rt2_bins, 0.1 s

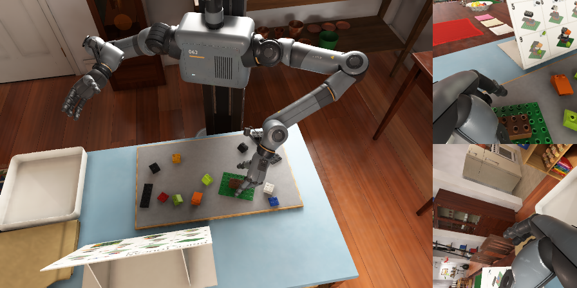R 490 -326 359, 88 44 15, 47 -78 -42, 96, tips 17 -13 122, 29 106 123, 6 107 125, -18 107 121. L 504 180 58, 1 -53 -85, -98 -17 9, 67, tips 17 11 123, 29 -102 125, 6 -43 74, -13 -40 67. Base. Camera 1065 242 1029, -58 -15 -80, -21 98 -3

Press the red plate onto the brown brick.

0 128 128 128 128 128 128 0 128 128 128 128 128 128 128 128 128 128 128 128 128 128 128 128 128 128 66 128 128 128 128 128 128 128 128 128 128 128 128 128 128 128
